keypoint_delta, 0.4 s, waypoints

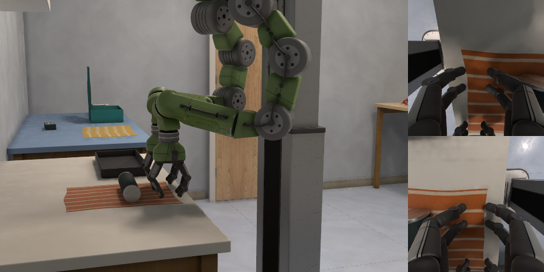R -139 385 1562, 0 100 0, 97 0 24, 33, tips 18 -25 146, 18 25 147, -18 25 147, -18 -25 146. L -102 384 1407, 0 100 0, -97 0 -24, 38, tips 18 27 146, 18 -27 146, -18 -27 146, -18 27 146. Base. Camera 407, 0 15 99, 100 0 0

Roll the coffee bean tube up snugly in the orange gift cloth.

R501511500503499501494500499t500500500i500500500m500500500r500500500 L501511500507501503491501499t500498501i500502500m500502500r500498500 B500500500
